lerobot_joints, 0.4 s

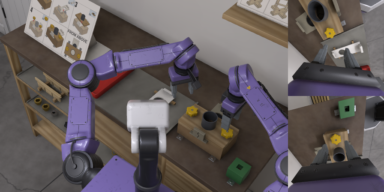R joints 123 11 70 71 89 109 115, 533 -16 165, 0 0 -100, -100 10 0, 54. L joints 123 40 77 90 70 117 -121, 534 184 190, 11 2 -99, -75 65 -7, 54. Torso joints 595. Base. Camera -339 -262 1199, 56 39 -73, 58 -81 1
{"right_j1.pos": 122.9, "right_j2.pos": 11.0, "right_j3.pos": 70.3, "right_j4.pos": 71.4, "right_j5.pos": 89.1, "right_j6.pos": 109.1, "right_j7.pos": 115.1, "right_grip.pos": 57, "left_j1.pos": 123.1, "left_j2.pos": 40.1, "left_j3.pos": 76.7, "left_j4.pos": 90.2, "left_j5.pos": 70.5, "left_j6.pos": 116.9, "left_j7.pos": -121.4, "left_grip.pos": 57, "t1.pos": 594.8, "forward.pos": 0.0, "left.pos": 0.0, "turn_left.pos": 0.0}

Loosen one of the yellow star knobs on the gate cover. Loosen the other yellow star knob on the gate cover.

{"right_j1.pos": 122.9, "right_j2.pos": 11.0, "right_j3.pos": 70.3, "right_j4.pos": 71.5, "right_j5.pos": 89.1, "right_j6.pos": 109.0, "right_j7.pos": 115.2, "right_grip.pos": 57, "left_j1.pos": 119.3, "left_j2.pos": 30.5, "left_j3.pos": 75.3, "left_j4.pos": 80.6, "left_j5.pos": 75.4, "left_j6.pos": 116.7, "left_j7.pos": -146.8, "left_grip.pos": 57, "t1.pos": 595.3, "forward.pos": 0.0, "left.pos": 0.0, "turn_left.pos": 0.0}
